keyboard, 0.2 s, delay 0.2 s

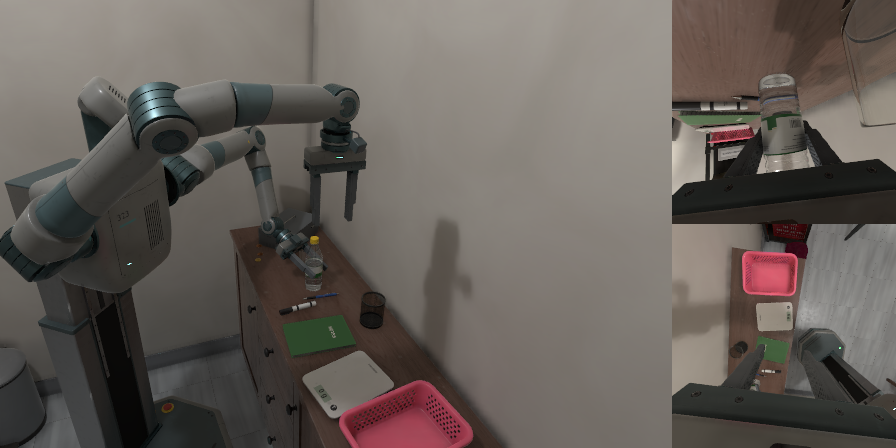R 12 438 895, 0 100 0, -92 0 -39, 70. L -24 888 1355, 73 42 -54, 60 0 80, 63. Camera 972, 2 45 89, 100 -5 0

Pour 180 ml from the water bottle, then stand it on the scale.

L> d1 r14 x3
